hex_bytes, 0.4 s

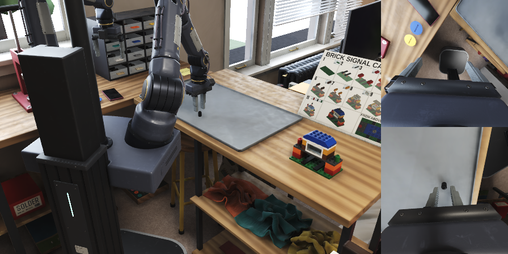R 22 652 1374, 0 100 0, -77 1 -64, 29. L -361 431 1465, 0 100 0, 96 0 -29, 110. Base. Camera 700, -1 48 88, 100 3 0

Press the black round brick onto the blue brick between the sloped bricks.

8117F9808800800800BC7800800800800800800000800800800
